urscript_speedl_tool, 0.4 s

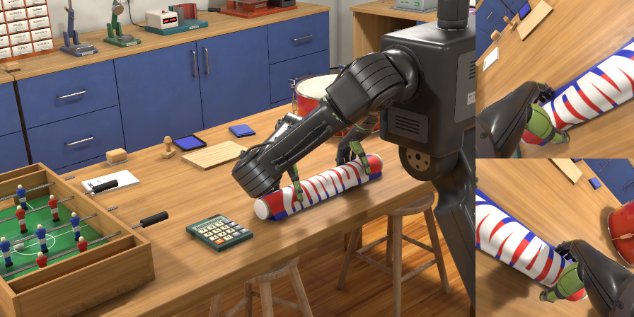R 295 815 1804, 16 96 -22, -59 27 76, 90, tips 14 -2 125, 22 104 123, 4 101 125, -13 96 122, -28 97 106. L 86 814 1658, 15 96 -22, 60 -27 -76, 87, tips 15 2 125, 21 -101 124, 4 -98 125, -13 -96 122, -28 -97 106. Base. Camera 851, -2 39 92, 100 6 0

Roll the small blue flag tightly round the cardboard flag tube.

speedl(in_tool([-0.001, -0.009, -0.001, -0.68, 0.01, 0.00]), a=5) # right
rq_move(34) # right
set_thumb([0.000, 0.000, 0.000]) # right
set_index([-0.002, -0.017, 0.003]) # right
set_middle([0.001, -0.011, -0.001]) # right
set_ring([0.000, 0.000, 0.000]) # right
set_little([0.000, 0.000, 0.000]) # right
speedl(in_tool([-0.001, 0.007, 0.001, 0.68, 0.01, -0.01]), a=5) # left
rq_move(34) # left
set_thumb([0.000, 0.000, 0.000]) # left
set_index([0.000, 0.007, 0.002]) # left
set_middle([0.000, 0.002, 0.001]) # left
set_ring([0.000, 0.000, 0.000]) # left
set_little([0.000, 0.000, 0.000]) # left
set_base([0.000, 0.000, 0.000])
